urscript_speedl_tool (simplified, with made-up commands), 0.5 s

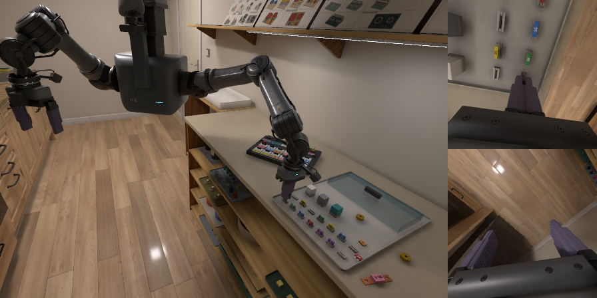R -536 292 635, 0 100 0, 99 0 -13, 94. L 257 535 659, 0 100 0, -89 0 -46, 4. Base. Camera 572, 2 47 88, 100 -5 0

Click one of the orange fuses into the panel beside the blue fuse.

right: speedl(in_tool([0.000, 0.000, 0.000, 0.00, 0.00, 0.00]), a=5)
right: rq_move(0)
left: speedl(in_tool([-0.107, -0.081, -0.071, 0.00, 0.00, -0.20]), a=5)
left: rq_move(254)
set_base([0.000, 0.000, 0.000])
